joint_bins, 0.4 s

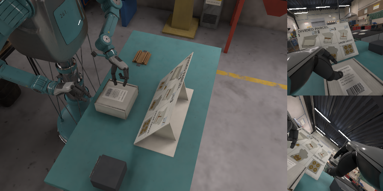R joints -46 15 11 124 33 15 -10, 321 -335 175, 82 -2 -57, 57 -9 82, 25, tips 15 19 125, 15 74 125, 6 44 74. L joints 47 5 -88 87 -7 -52 109, 420 -170 119, 12 -58 -80, -98 7 -20, 19, tips 15 -23 124, 16 -70 126, 6 -43 74. Torso joints 480. Base. Camera 766 -927 1057, -18 60 -78, 96 27 -1

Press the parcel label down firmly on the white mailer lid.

128 128 128 128 128 128 128 65 128 128 128 128 128 128 128 128 128 119 108 125 89 112 145 139 41 128 128 128 128 126 129 128 127 128 128 128 128 128
